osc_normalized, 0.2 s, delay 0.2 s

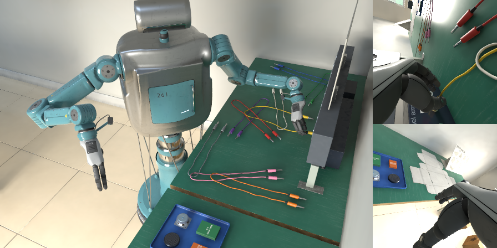R 439 -342 235, 0 0 -100, 100 0 0, 96, tips 15 -12 123, 21 106 124, 4 106 125. L 273 590 47, 36 39 -85, -73 68 0, 24, tips 15 -27 124, 21 -67 125, 4 -66 125. Base. Camera 1348 -268 1114, -76 20 -62, 29 96 -4

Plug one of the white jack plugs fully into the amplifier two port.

[0.000, 0.000, 0.000, 0.000, 0.000, 0.000, -1.00, 0.000, 0.000, 0.000, 0.000, 0.000, 0.000, 0.000, 0.000, 0.000, -0.179, -0.097, 0.140, -0.026, 0.013, 0.098, 0.49, 0.000, 0.000, 0.000, 0.000, 0.000, 0.000, 0.000, 0.000, 0.000, 0.000, 0.000, 0.000]
